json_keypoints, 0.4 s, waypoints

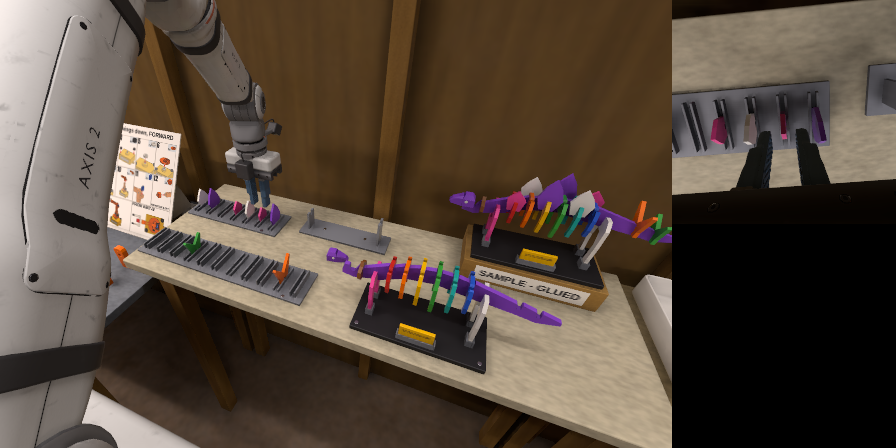R 626 219 61, 0 0 -100, 0 -100 0, 22. Base. Camera 109 -178 471, 74 29 -61, 37 -93 1
{"arm": {"points": [626.7, 218.8, 180.9, 626.5, 239.5, 60.9, 626.5, 197.8, 60.9]}, "base": [0.0, 0.0, 0.000]}

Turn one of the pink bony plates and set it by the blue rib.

{"arm": {"points": [627.6, 219.3, 156.7, 627.5, 240.2, 36.7, 627.4, 198.5, 36.7]}, "base": [0.1, 0.0, 0.000]}
